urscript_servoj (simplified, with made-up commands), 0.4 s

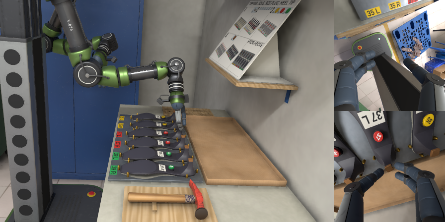R joints -7 11 90 -35 -99 -73, 571 -218 869, 25 8 -97, 20 97 13, 22, tips 0 -20 146, 12 19 147, -12 19 146. L joints -15 -35 138 65 -99 90, 197 27 961, -3 -42 -91, -43 -81 39, 58, tips 0 39 146, 12 -37 147, -12 -37 147. Torso joints 684. Base. Camera 369 -1323 1321, 12 94 -33, 99 -9 9
right: servoj([-0.1203, 0.1923, 1.5736, -0.6162, -1.7360, -1.2695])
right: rq_move(211)
right: set_thumb([0.000, -0.020, 0.146])
right: set_index([0.012, 0.019, 0.147])
right: set_middle([-0.012, 0.019, 0.146])
left: servoj([-0.2679, -0.6112, 2.4060, 1.1355, -1.7292, 1.5659])
left: rq_move(137)
left: set_thumb([0.000, 0.039, 0.146])
left: set_index([0.012, -0.037, 0.147])
left: set_middle([-0.012, -0.037, 0.147])
set_torso([0.684])
set_base([0.000, 0.000, 0.0000])

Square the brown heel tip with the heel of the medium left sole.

right: servoj([-0.1197, 0.1911, 1.5710, -0.6159, -1.7318, -1.2667])
right: rq_move(224)
right: set_thumb([0.000, -0.015, 0.146])
right: set_index([0.012, 0.014, 0.147])
right: set_middle([-0.012, 0.014, 0.146])
left: set_index([0.012, -0.038, 0.147])
set_base([0.000, 0.000, 0.0001])
